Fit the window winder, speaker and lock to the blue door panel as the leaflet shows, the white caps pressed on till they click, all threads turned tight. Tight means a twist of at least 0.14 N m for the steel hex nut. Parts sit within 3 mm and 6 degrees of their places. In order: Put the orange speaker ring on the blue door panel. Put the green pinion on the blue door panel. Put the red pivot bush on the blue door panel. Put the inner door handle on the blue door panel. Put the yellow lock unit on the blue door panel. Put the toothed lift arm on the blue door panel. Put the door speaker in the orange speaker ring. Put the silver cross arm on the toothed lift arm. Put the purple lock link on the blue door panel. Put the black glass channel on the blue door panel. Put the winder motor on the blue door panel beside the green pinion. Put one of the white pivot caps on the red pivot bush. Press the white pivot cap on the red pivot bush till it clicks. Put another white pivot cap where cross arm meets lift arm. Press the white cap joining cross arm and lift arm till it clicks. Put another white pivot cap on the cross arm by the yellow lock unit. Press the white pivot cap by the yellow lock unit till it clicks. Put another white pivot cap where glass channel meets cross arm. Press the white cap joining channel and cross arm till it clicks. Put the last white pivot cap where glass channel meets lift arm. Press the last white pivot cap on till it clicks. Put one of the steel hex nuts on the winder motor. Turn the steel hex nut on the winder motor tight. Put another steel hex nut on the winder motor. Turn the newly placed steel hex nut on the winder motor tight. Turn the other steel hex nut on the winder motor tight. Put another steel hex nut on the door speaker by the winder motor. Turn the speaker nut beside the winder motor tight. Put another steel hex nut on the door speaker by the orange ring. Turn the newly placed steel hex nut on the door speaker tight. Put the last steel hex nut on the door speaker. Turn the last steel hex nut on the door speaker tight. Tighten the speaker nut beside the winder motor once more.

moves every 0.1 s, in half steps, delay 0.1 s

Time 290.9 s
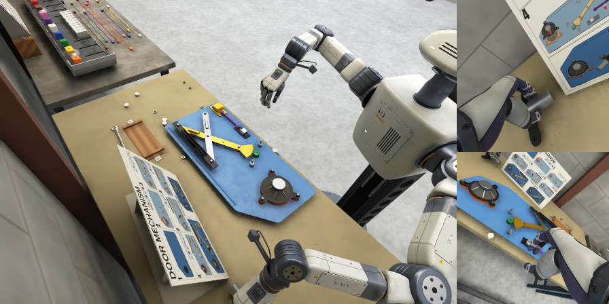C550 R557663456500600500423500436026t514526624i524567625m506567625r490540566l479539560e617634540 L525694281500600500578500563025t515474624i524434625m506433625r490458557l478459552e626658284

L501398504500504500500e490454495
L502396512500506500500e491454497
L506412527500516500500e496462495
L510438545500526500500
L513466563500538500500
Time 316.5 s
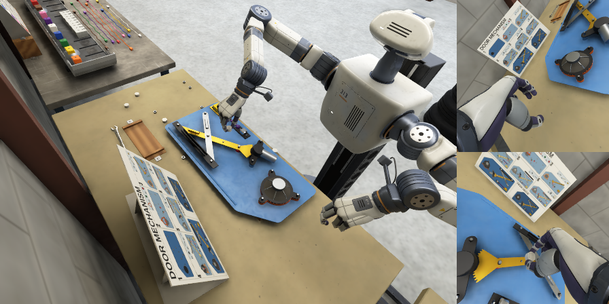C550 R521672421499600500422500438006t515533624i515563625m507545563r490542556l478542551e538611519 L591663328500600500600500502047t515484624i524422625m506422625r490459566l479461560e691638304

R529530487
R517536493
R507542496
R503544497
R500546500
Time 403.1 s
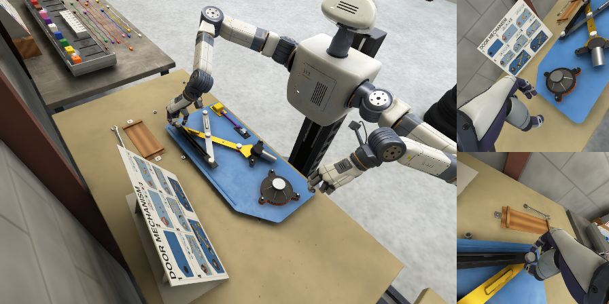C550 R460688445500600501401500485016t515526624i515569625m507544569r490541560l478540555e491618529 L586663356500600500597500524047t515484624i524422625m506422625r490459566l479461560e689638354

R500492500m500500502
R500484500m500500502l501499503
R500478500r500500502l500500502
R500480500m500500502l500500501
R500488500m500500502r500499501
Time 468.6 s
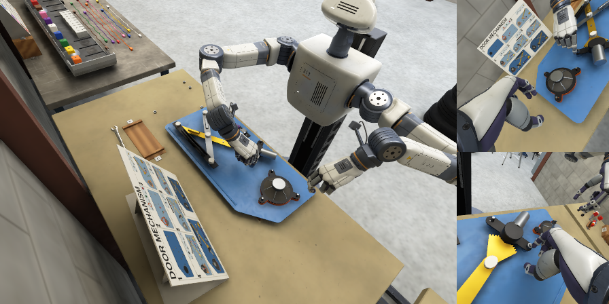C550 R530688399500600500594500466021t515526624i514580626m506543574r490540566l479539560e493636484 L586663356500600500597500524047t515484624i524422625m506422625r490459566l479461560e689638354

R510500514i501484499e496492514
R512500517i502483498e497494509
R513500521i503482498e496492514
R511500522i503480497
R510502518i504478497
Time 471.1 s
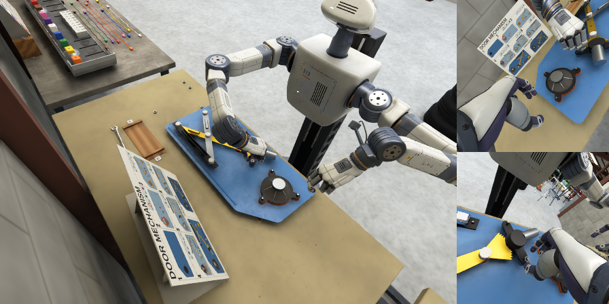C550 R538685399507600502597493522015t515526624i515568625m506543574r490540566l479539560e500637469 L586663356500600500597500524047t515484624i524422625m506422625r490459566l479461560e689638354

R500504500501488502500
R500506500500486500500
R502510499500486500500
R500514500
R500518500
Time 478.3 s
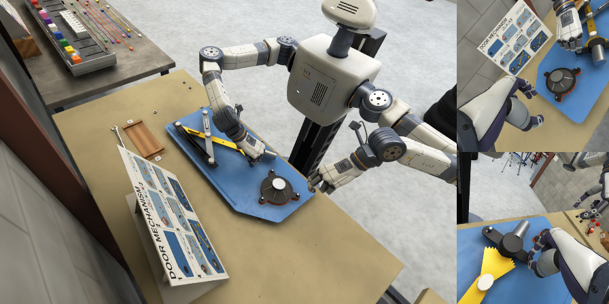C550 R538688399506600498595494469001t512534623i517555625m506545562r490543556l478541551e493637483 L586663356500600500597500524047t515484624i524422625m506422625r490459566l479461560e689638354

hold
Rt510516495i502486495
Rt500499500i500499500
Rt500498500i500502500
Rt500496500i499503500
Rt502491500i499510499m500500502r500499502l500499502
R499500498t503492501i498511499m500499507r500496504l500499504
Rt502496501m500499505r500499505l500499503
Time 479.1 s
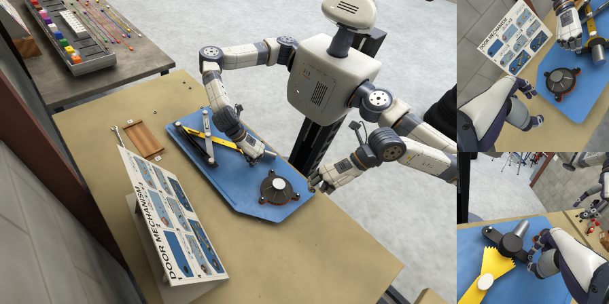C550 R538688399506600498595494468014t513526624i516565625m506544565r490542558l478541553e493637483 L586663356500600500597500524047t515484624i524422625m506422625r490459566l479461560e689638354

Rt502500500i499503500m500498505r500499503l501499505
Ri500499500m500500505r500500506l501499504
Rt501501500m500500505r500499505l501499504
R500492500m500501504
R500476500r500500502
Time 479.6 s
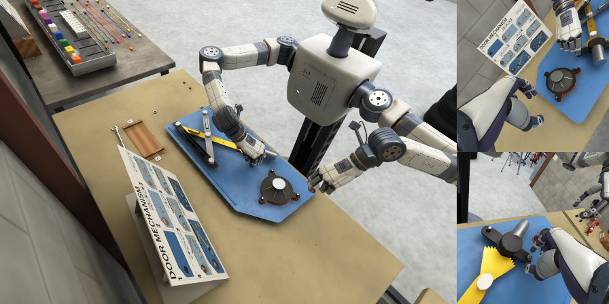C550 R538688399506600498595494469014t515526624i515568625m506543573r490540565l479539559e493637483 L586663356500600500597500524047t515484624i524422625m506422625r490459566l479461560e689638354

R500458500
R500446500m500500501
R500446500e502470499
R502454499e502472499
R500472500
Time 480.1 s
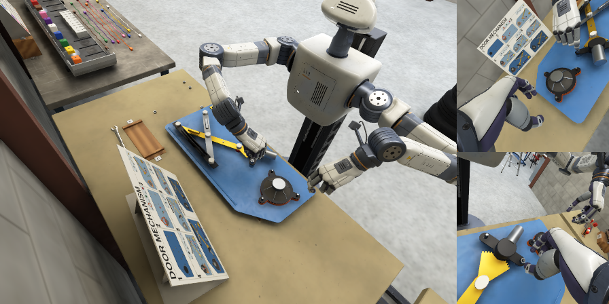C550 R538677399506600498595494468014t515526624i515568625m507543574r490540566l479539559e493631483 L586663356500600500597500524047t515484624i524422625m506422625r490459566l479461560e689638354

R500486500
hold
hold
hold
R481500514500506500500
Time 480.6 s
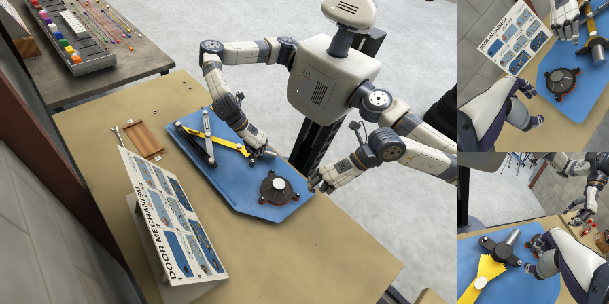C550 R538675399506600498595494469014t515526624i515568625m507543574r490540566l479539559e493630483 L586663356500600500597500524047t515484624i524422625m506422625r490459566l479461560e689638354

R459500531500512500500
R428500551501520502500e478496572
R409502565502524501500e477494590
R393502574503530503500e480494606
R386502580503532503500e486500611
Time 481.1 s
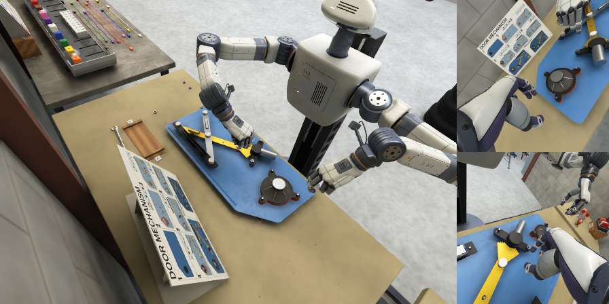C550 R520675411504600498588495453014t515526624i515568625m507543574r490540566l479539559e489630501 L586663356500600500597500524047t515484624i524422625m506422625r490459566l479461560e689638354

R385500581503532503500e493502607
R385500581503530503500e499502599
R385500581503532503500e504498589
R386502580503532503500e508500581
R385502581503532503500e509506572
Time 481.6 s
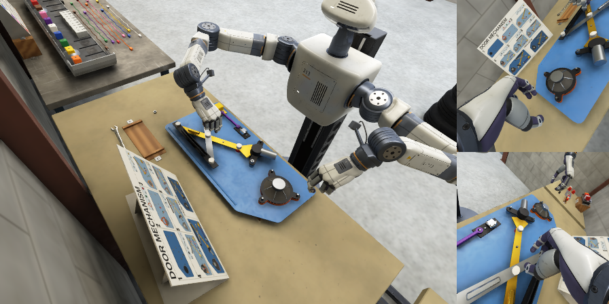C550 R492675431502600499572498430014t515526624i515568625m507543574r490540566l479539559e489630525 L586664356500600500597500524047t515484624i524422625m506422625r490459566l479461560e689638354

R385500581502532501500e511504564
R383502582501532502500e514502559
R385500581501532502500e513502548
R385500581501532502500e509506537
R385500581502532499500e508506527
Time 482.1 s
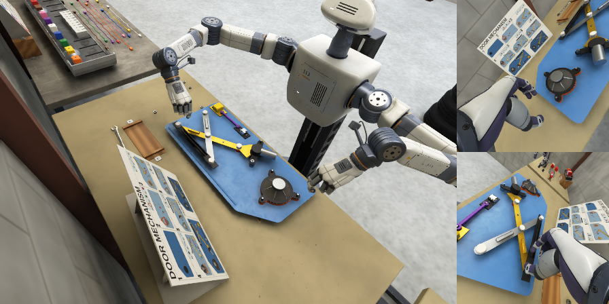C550 R460675453501600500548499412014t515526624i515568625m507543574r490540566l479539559e491631538 L586663356500600500597500524047t515484624i524422625m506422625r490459566l479461560e689638354

R383504583502532499500e505504515
R385502581500530500500e501500504
R390502577501530502500
R398504571501528502500
R424514552502522501500
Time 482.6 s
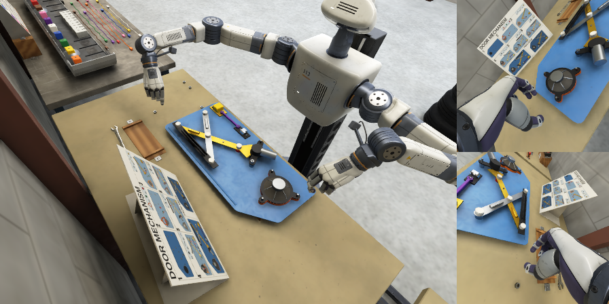C550 R433676473501600499524499403014t515526624i515568625m507543574r490540566l479539559e492632539 L586663356500600500597500524047t515484624i524422625m506422625r490459566l479461560e689638354

R450526534502514501500
R474538516
R486544508501504502500
R495550504
R498554501
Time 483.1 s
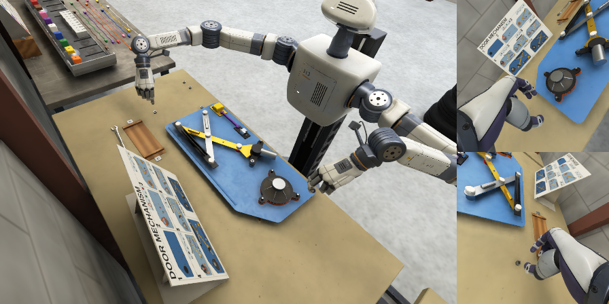C550 R428686476500600500519500402014t515526624i515568625m507543574r490540566l479539559e491636537 L586663356500600500597500524047t515484624i524422625m506422625r490459566l479461560e689638354

R500554500e500516500
R500546500e499512498
R500528500e499508498
Re500500500
hold
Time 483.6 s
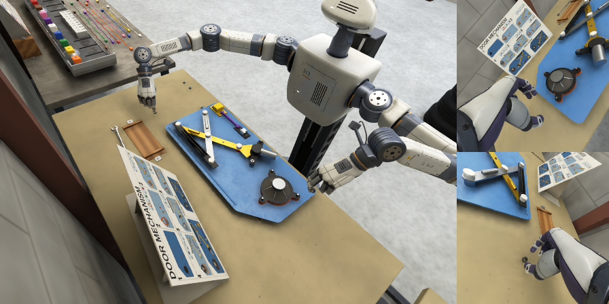C550 R428694476500600500519500402014t515526624i515568625m507543574r490540566l479539559e491639537 L586663356500600500597500524047t515484624i524422625m506422625r490459566l479461560e689638354

hold
hold
R500504500500494500500
R500508500500488500500
R501512498500484500500
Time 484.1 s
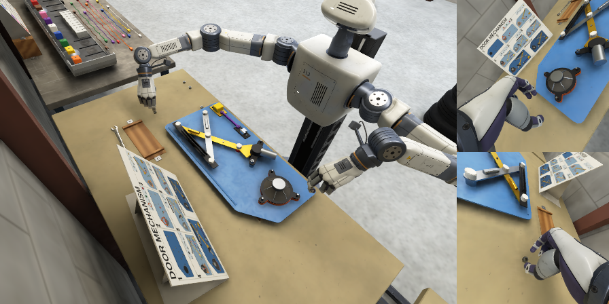C550 R428695476500600500524500403014t515526624i515568625m507543574r490540566l479539559e490639535 L586663356500600500597500524047t515484624i524422625m506422625r490459566l479461560e689638354

R499514498498486501500
R499516498500488500500
R499518498
R499518498
R500520500
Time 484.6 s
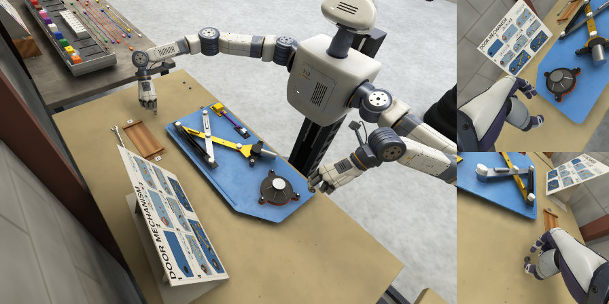C550 R428699476500600500530500405014t515526624i515568625m507543574r490540566l479539559e489641531 L586663356500600500597500524047t515484624i524422625m506422625r490459566l479461560e689638354

hold
R500506500
hold
Rt500499500
hold
Rt500505500i500497500
Rt500504500
Rt500505500i500497500
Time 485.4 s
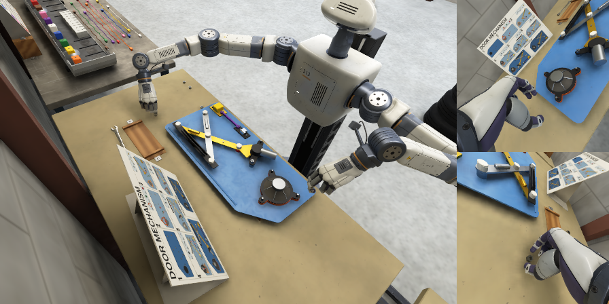C550 R428700476500600500530500405012t515528624i515566625m507543574r490540566l479539559e489642531 L586663356500600500597500524047t515484624i524422625m506422625r490459566l479461560e689638354

Rt500504500i500497500
Rt500504500i500497500
Rt500504500i500496500
Rt500505500i500496500
Rt500505500i500496500
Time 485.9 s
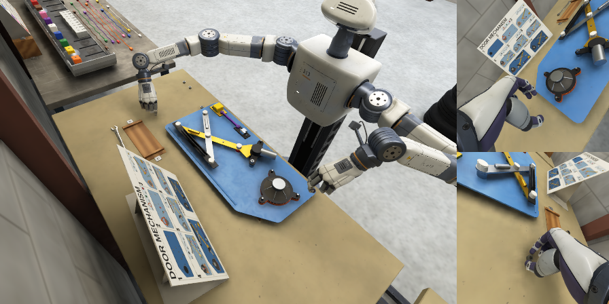C550 R428700476500600500530500405005t515533625i516562625m507543574r490540566l479539559e489642531 L586663356500600500597500524047t515484624i524422625m506422625r490459566l479461560e689638354

Rt500505500i500496500
Rt500502499i500499500
Rt501506498i501495499m500500499r500500499
Rt501510497i502491497m500500497r500500497l500500498
Rt501512496i502489496l501500497
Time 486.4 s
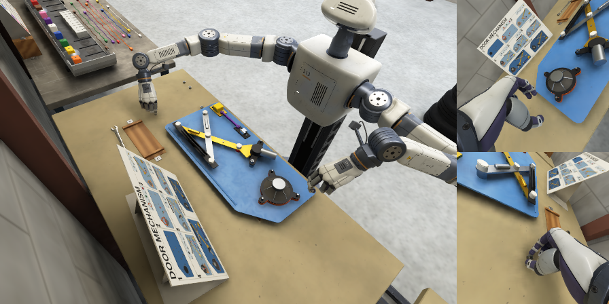C550 R428700476500600500530500405001t515535624i516560626m507543573r490540565l479539559e489642531 L586663356500600500597500524047t515484624i524422625m506422625r490459566l479461560e689638354

Rm500500497r500500497
Rt501512496i501489496m500500497r500500497l501501497
Rm500500497r500500497
Rm500500497r500500497l500500498
Rm500500497r500500497l500500498
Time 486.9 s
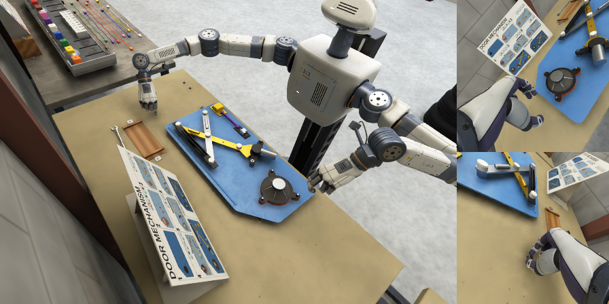C550 R428700476500600500530500405000t515536624i516559625m507544568r490540560l479540555e489642531 L586663356500600500597500524047t515484624i524422625m506422625r490459566l479461560e689638354

hold
Rm500500497r500501497l500501498
hold
Rm500500497l500501498
hold
R498498501m500501498r499501499l500501499
R498488501
R500474500
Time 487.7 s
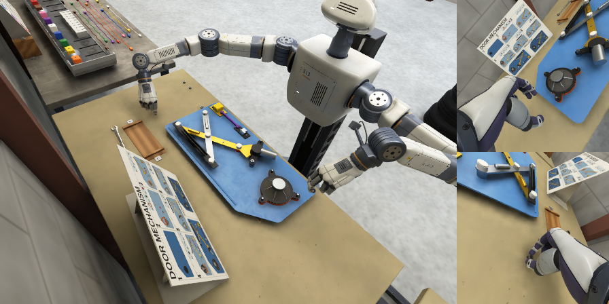C550 R428700476500600500530500405001t515536624i516559625m507545563r490542556l478541551e489642531 L586663356500600500597500524047t515484624i524422625m506422625r490459566l479461560e689638354

R502454499r500502499
R500440500
R500420500
R500408500
R500404500e501458498
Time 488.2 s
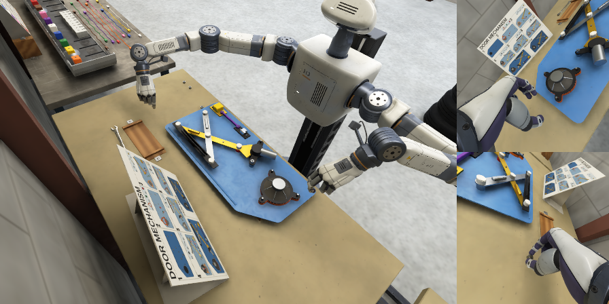C550 R428684476500600500530500405001t515536624i516559625m507545563r490543556l478542551e490636532 L586663356500600500597500524047t515484624i524422625m506422625r490459566l479461560e689638354

R500412500e499456490
R500430500
R500450500
R500474500
hold
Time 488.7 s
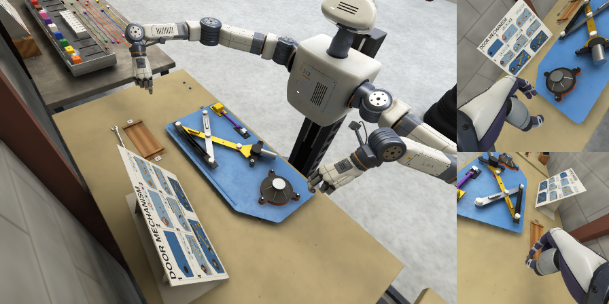C550 R428668476500600500530500405001t515536624i516559625m507545563r490543556l478542551e490629531 L586663356500600500597500524047t515484624i524422625m506422625r490459566l479461560e689638354

hold
hold
R522502489500492500500
R548502479500482500500
R579502465500472500500
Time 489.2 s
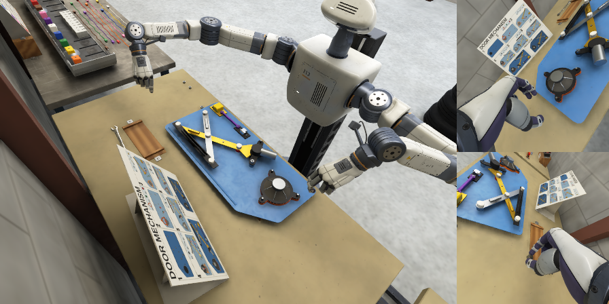C550 R434668473500600500538500407001t515536624i516559625m507545563r490543556l478542551e490629533 L586663356500600500597500524047t515484624i524422625m506422625r490459566l479461560e689638354

R602502459500464500500
R620502449499458498500e510502533
R628502447499454498500e506500521
R631504444499454498500e502498508
R631504444499454498500e499498496
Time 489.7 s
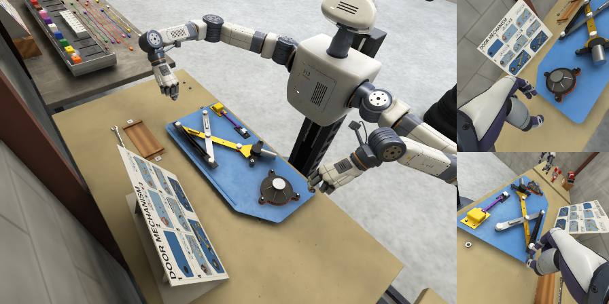C550 R464669461500600500568501427001t515536624i516559625m507545563r490543556l478542551e492629540 L586663356500600500597500524047t515484624i524422625m506422625r490459566l479461560e689638354

R631504444499454498500
R633502443499452498500
R633502443499452498500
R631502444499454498500e487496452
R631502444499454498500e488490439
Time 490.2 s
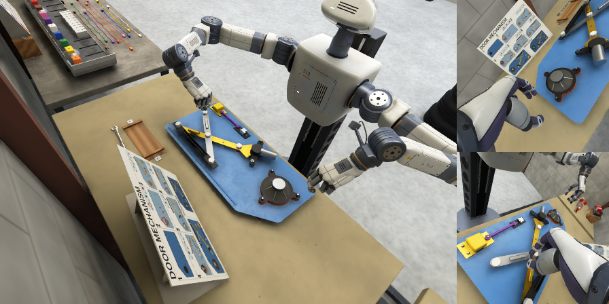C550 R496669447500600500591500459001t515536624i516559625m507545563r490543556l478542551e490629533 L586663356500600500597500524047t515484624i524422625m506422625r490459566l479461560e689638354

R631504444500454500500e489488428
R634504445500452500500e490492413
R631502444499452498500e494492404
R631502444499454498500e499494394
R629504444499456498500e506496383
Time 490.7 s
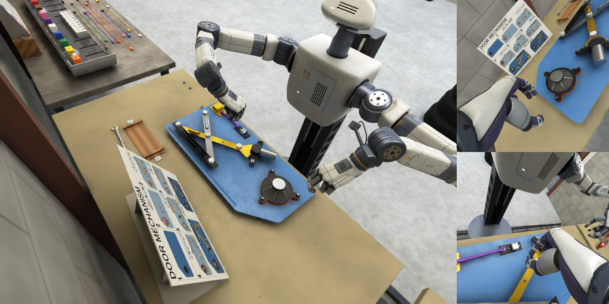C550 R525670435500600500600500494001t515536624i516559625m507545563r490543556l478542551e488627511 L586663356500600500597500524047t515484624i524422625m506422625r490459566l479461560e689638354

R618504449500458500500e513496390
R600508459500464500500e517500403
R569516473499476498500e516504428
R539526484499486498500
R517536493
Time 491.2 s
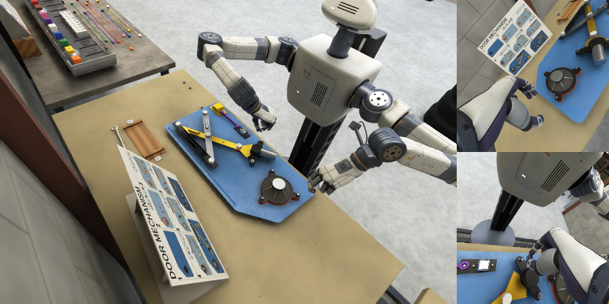C550 R547673425500600501598500521001t515536624i516559625m507545563r490543556l478542551e491627490 L586663356500600500597500524047t515484624i524422625m506422625r490459566l479461560e689638354

R508542498
R502542499
R500538500
R498524499
hold
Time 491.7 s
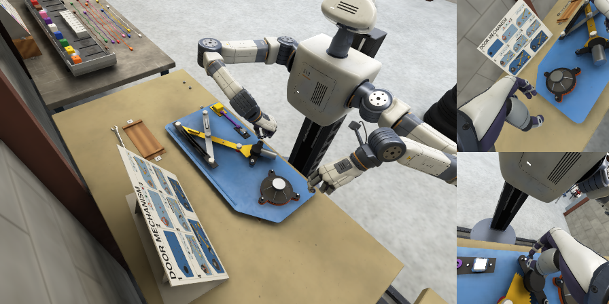C550 R548682425500600500598500521001t515536624i516559625m507545563r490543556l478542551e491632489 L586663356500600500597500524047t515484624i524422625m506422625r490459566l479461560e689638354

R500502500
hold
hold
R501506502500498500500
R501510502
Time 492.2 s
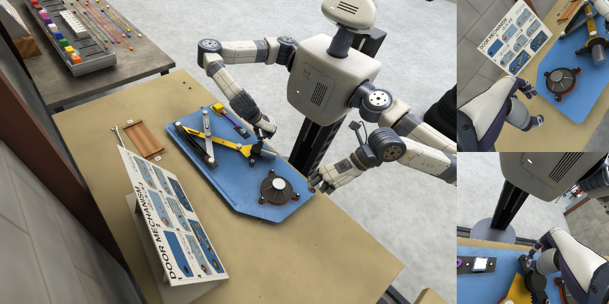C550 R548683425500600500598500522001t515536624i516559625m507545563r490543556l478542551e491633489 L586663356500600500597500524047t515484624i524422625m506422625r490459566l479461560e689638354

hold
hold
R500500500
Rt502511497
hold
R498502501
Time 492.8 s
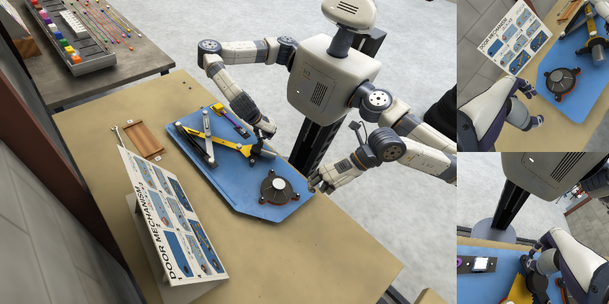C550 R548684425500600500598500522001t515536624i516559625m507545563r490543556l478542551e491633489 L586663356500600500597500524047t515484624i524422625m506422625r490459566l479461560e689638354

R498506501501500502500e501494498
R500510500e500494500
R499510498
R500512500500502500500
R500516500
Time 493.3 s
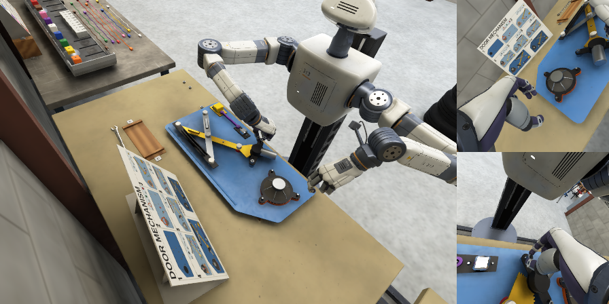C550 R548686425499600501598501521001t516536624i516559625m507545563r490543556l478542551e491633489 L586663356500600500597500524047t515484624i524422625m506422625r490459566l479461560e689638354

R500514500
hold
hold
hold
R498502501500516500500
R500502500500534500500
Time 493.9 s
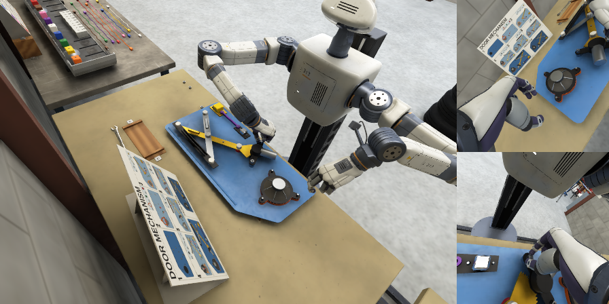C550 R548688425499600501598501521001t515536624i516559625m507545563r490543556l478542551e491634490 L586663356500600500597500524047t515484624i524422625m506422625r490459566l479461560e689638354

R501502502500554500500e487490552
R501502502500572500500
R499500502500586500500
R500502500498596501500e492464576
R500500500498590501500
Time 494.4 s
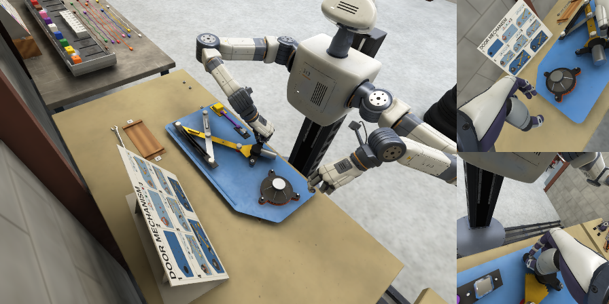C550 R548688425499600501591501458001t515536624i516559625m507545563r490543556l478542551e488630504 L586663356500600500597500524047t515484624i524422625m506422625r490459566l479461560e689638354

R500500500498578499500
R500502500499562498500e504456528
R500502500500548500500
R500500500500528500500
hold
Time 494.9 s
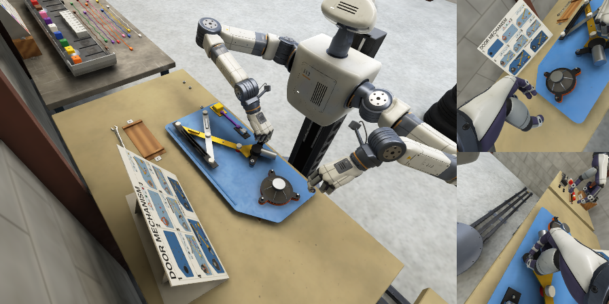C550 R548688425500600501560501420001t515536625i516559625m507545563r490543556l478542551e489620511 L586663356500600500597500524047t515484624i524422625m506422625r490459566l479461560e689638354

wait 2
Rt501506498i501494498
Rt499500500i500499500
Rt500498500i500502500
Rt500496500i499504500
Rt500491500i499508500m500500502r500499502l500499501
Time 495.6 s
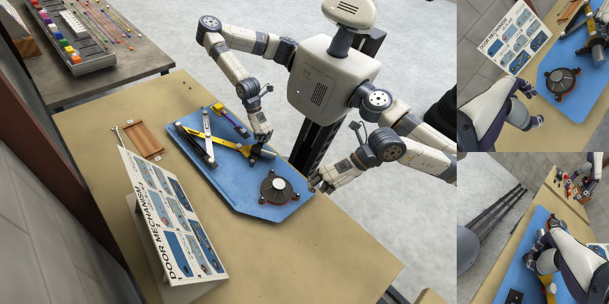C550 R548688425500600501559500419004t515534625i516561625m507545563r490543556l478542551e489620511 L586663356500600500597500524047t515484624i524422625m506422625r490459566l479461560e689638354

Ri499508500m500497504r500496504l501497503
Ri500504500m500499507r500499505l501498505
Rm500500504r500499503
Rm500500503r500500506l500500502
Rt501500500m499500502l500501503
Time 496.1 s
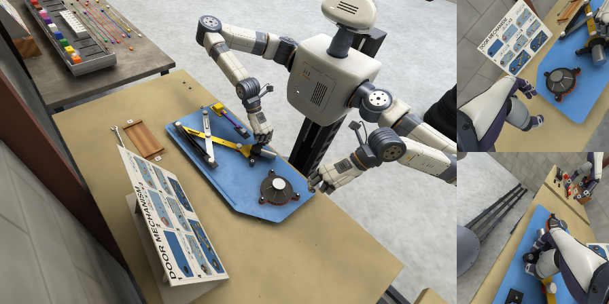C550 R548688425500600501559500419015t514526625i515568625m507544569r490541561l479539556e489620511 L586663356500600500597500524047t515484624i524422625m506422625r490459566l479461560e689638354

Rr500499505
Rm500500502r500500502l500500503
Rm500500502
R501500502500496500500m500500502
R497498503500472500500m500500502
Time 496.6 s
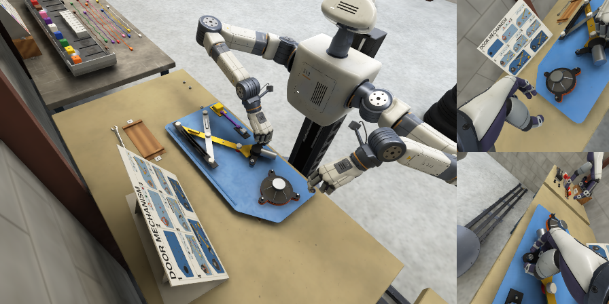C550 R548688426500600501561500421015t515526625i515568625m506543572r490540566l478539559e489620511 L586663356500600500597500524047t515484624i524422625m506422625r490459566l479461560e689638354

R494498506499444502500m500500502
R493498504498428501500
R494500502500426500500m500501502
R495500497502424499500e499534454
R493500496500428500500
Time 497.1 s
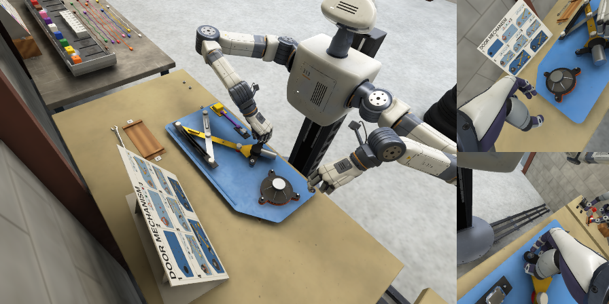C550 R546687426499600500593501463015t515526625i515568625m507543574r490540566l478539559e488630505 L586663356500600500597500524047t515484624i524422625m506422625r490459566l479461560e689638354

R482500497500452500500
R472500498i500498500
R470500492500496500500
R473502487i500492499
R477504486i501487499
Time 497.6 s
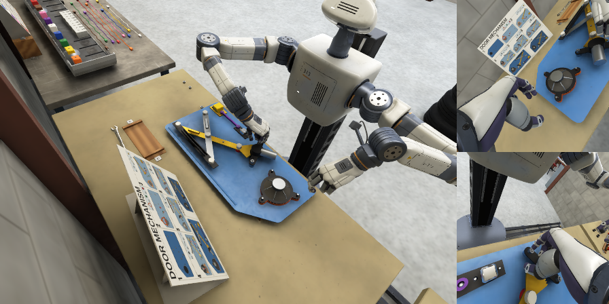C550 R542687424500600500599500484019t515526625i513576626m507544575r490540566l478539559e489633500 L587663356500600500597500524047t515484624i524422625m506422625r490459566l479461560e689638354

R481504491i502484498
R488502502i502486498
R498500509i501495499e500488506
R507500515i500503501e499490511
R512500517i499506501
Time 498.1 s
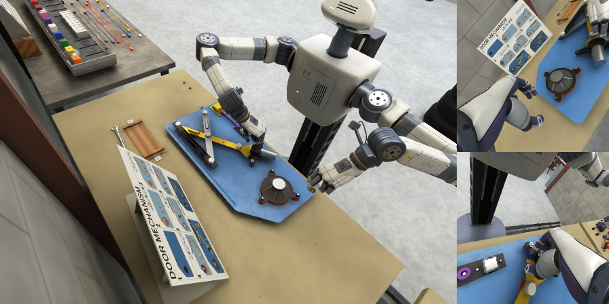C550 R540688425500600500599500483012t515526625i516562625m507544575r490540566l478539559e489632501 L586663356500600500597500524047t515484624i524422625m506422625r490459566l479461560e689638354

R514500519
R517502520i499506501
R517502516i499508501
R517500507i499510502
R511500497i499511502
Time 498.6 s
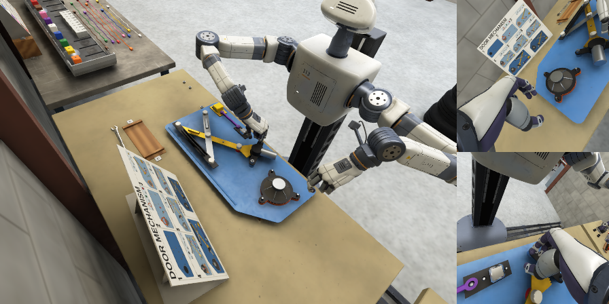C550 R544688429500600500599500483013t515526625i516565625m507544575r490540566l478539559e488632504 L586663356500600500597500524047t515484624i524422625m506422625r490459566l479461560e689638354

R503500489i499509501
R495500483i499506500
R488500481
R482500476i498500500
R480500475i498494500
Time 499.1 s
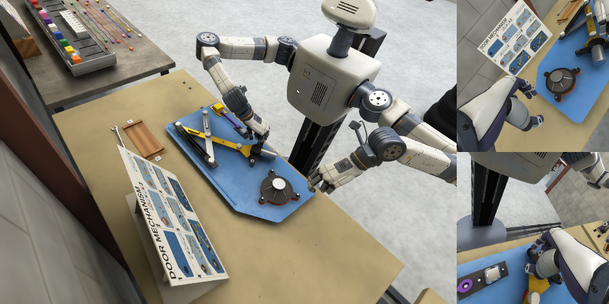C550 R542687425500600500599500484021t515526625i514580626m506544575r490540566l478539559e489632501 L587663356500600500597500524047t515484624i524422625m506422625r490459566l479461560e689638354

R480502481i499489499
R483502491i501486499
R490502503i501488498
R498500509i501494499
R507500515i500499500e499492511
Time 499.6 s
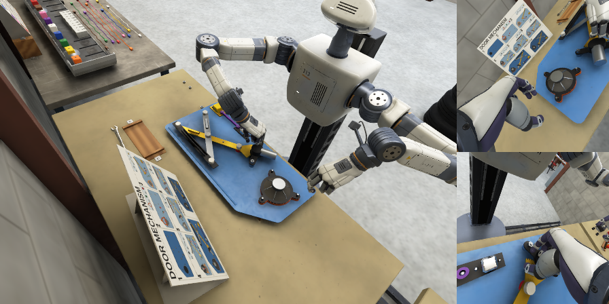C550 R540688425500600500599500483013t515526625i515565625m507544575r490540566l478539559e489633501 L586663356500600500597500524047t515484624i524422625m506422625r490459566l479461560e689638354

R512500517i500502501
R515500521
R518502519i500506501
R519502515i499508501
R517502507i499510501
